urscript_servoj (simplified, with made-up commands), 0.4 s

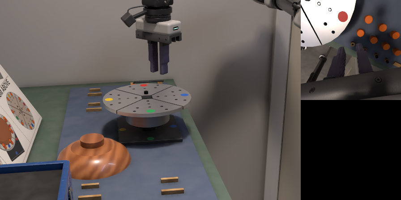R joints 79 99 -77 117 -75 97 -9, 637 -135 125, 0 1 -100, 76 -65 -1, 22. Torso joints 571. Camera 589 959 446, 6 -94 -35, -100 -6 -3
servoj([1.3741, 1.7312, -1.3483, 2.0432, -1.3172, 1.6881, -0.1644])
rq_move(205)
set_torso([0.571])

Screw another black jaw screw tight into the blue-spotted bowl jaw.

servoj([1.4977, 1.6761, -1.3949, 2.0423, -1.3944, 1.6733, -0.9711])
set_torso([0.569])
